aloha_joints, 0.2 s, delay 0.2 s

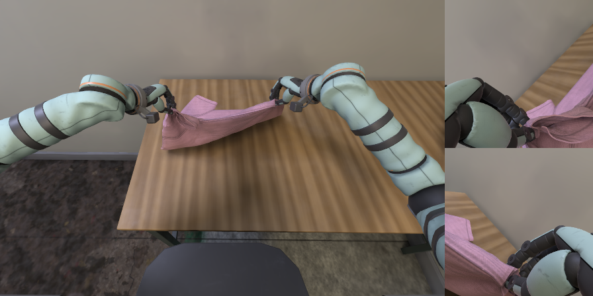R joints 37 42 -23 111 65 -80 55, 535 -154 211, 16 24 -96, 93 28 22, 0, tips 12 37 102, 22 45 104, 4 47 104. L joints 47 59 -44 121 59 -70 78, 501 143 214, 16 -24 -96, -95 24 -22, 0, tips 14 -37 103, 18 -48 106, 4 -43 103. Torso joints 298. Base. Head 0 52. Camera 104 0 615, 56 0 -83, 0 -100 0
[0.828, 1.036, -0.773, 2.106, 1.037, -1.218, 1.355, 0.00, 0.014, -0.037, 0.103, 0.018, -0.048, 0.106, 0.004, -0.043, 0.103, 0.651, 0.735, -0.403, 1.937, 1.130, -1.393, 0.953, 0.00, 0.012, 0.037, 0.102, 0.022, 0.045, 0.104, 0.004, 0.047, 0.104, 0.298, 0.000, 0.000, 0.000, 0.000, 0.906]

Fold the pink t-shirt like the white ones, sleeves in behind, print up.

[0.915, 1.069, -0.717, 2.090, 1.136, -1.220, 1.352, 0.00, 0.016, -0.060, 0.091, 0.016, -0.028, 0.096, 0.004, -0.037, 0.100, 0.734, 0.748, -0.348, 1.965, 1.186, -1.493, 1.080, 0.00, 0.016, 0.058, 0.091, 0.016, 0.031, 0.098, 0.003, 0.041, 0.101, 0.298, 0.000, 0.000, 0.000, -0.002, 0.906]
